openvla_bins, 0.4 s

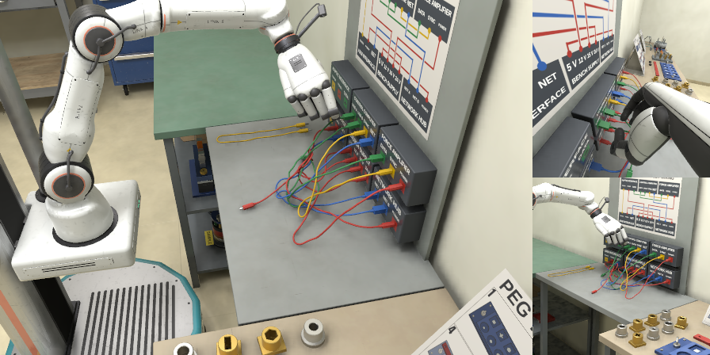R 171 -163 1153, 48 65 59, 13 61 -78, 8, tips 25 46 154, 25 88 157, 9 62 105, -14 57 94, -30 56 85. Base. Camera 775, -3 -78 -62

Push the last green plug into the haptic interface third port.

113 122 131 124 103 123 15 128 128 128 128 128 128 128 128 128 128 128 128 128 128 128 128 128 128
